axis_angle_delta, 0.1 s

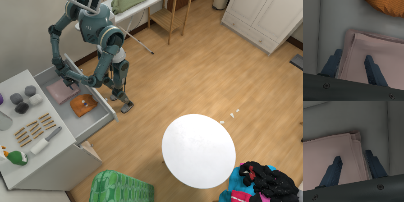R 399 -124 817, 2 0 -100, -100 4 -2, 49. L 404 14 817, 3 1 -100, 100 -3 3, 48. Base. Camera 509 1066 2134, -34 -33 -88, -73 69 2

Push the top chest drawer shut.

right position: -0.3 0.0 1.9; rotation: 0.06 0.99 0.09 0.6
left position: -0.3 0.0 1.8; rotation: -0.05 1.00 0.02 1.1
base: 0.0 0.0 0.0
